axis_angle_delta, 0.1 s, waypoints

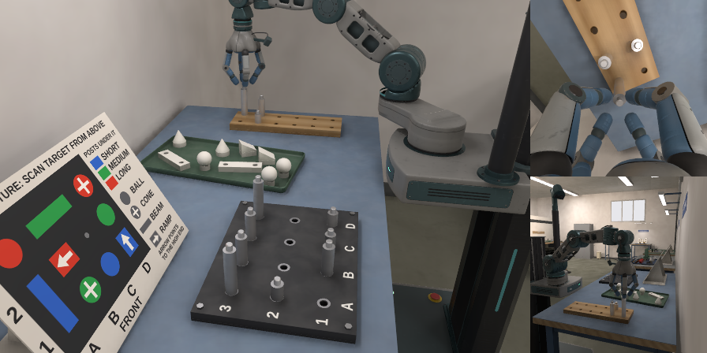R 638 -265 144, 0 1 -100, 94 35 0, 33, tips 0 -26 158, 26 0 157, 0 26 158, -26 0 157. Base. Camera 296 1174 571, 16 -87 -47, -98 -19 0

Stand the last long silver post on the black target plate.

position: 0.0 0.1 0.0; rotation: -0.67 -0.71 0.20 0.2; gripper: 3.4; index: 0.1 0.0 0.0; middle: 0.0 0.0 0.0; ring: 0.0 0.0 0.0
base: 0.0 0.0 0.0
